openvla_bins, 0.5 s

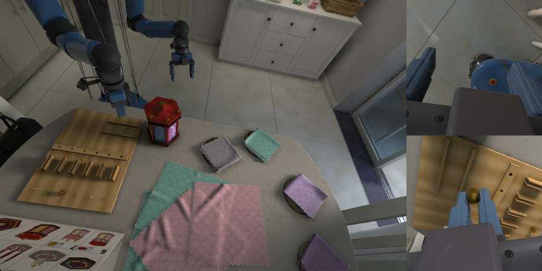R -306 -91 718, -15 57 81, 42 78 -47, 15. L -110 -309 1016, -4 75 66, -91 25 -34, 94. Base. Camera 768, 15 -57 -81

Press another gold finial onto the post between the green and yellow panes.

187 97 143 132 107 102 0 128 128 128 128 128 128 255 128 128 128
